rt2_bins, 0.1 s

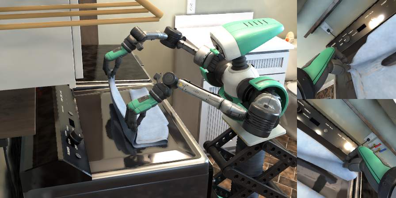R 624 -187 1086, 16 0 -99, 99 1 16, 0, tips 15 43 125, 20 55 126, 2 49 125, -13 47 121, -27 48 109. L 615 218 1041, 17 0 -99, -99 0 -17, 0, tips 16 -39 125, 22 -51 126, 8 -50 126, -13 -47 122, -28 -49 109. Base. Camera 892 1421 1734, -24 -87 -43, -96 26 1

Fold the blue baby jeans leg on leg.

0 125 128 128 128 126 128 255 128 128 128 128 128 128 128 128 128 128 128 128 128 128 128 126 128 128 128 126 128 255 128 128 128 128 128 128 128 128 128 128 128 128 128 128 128 128 128 128
